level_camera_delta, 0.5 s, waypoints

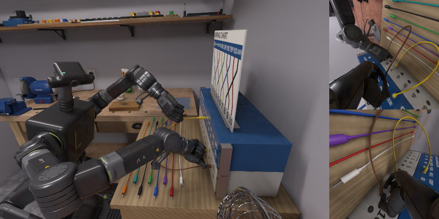R 140 468 515, 78 58 -23, 5 31 95, 6, tips 17 32 106, 18 62 109, 7 45 64, -11 43 56, -22 41 51. L 67 337 676, 79 56 26, -9 -31 95, 1, tips 18 -35 107, 19 -56 109, 6 -46 63, -10 -43 55, -22 -42 51. Base. Camera 513, -2 41 91, 100 4 0

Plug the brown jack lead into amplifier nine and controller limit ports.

R450450500500500498506t500495500i499505499m500499509r500497510l502497509 L502500490500503500499t501491495i501508495m500501500r500501500l500500500 B500500500
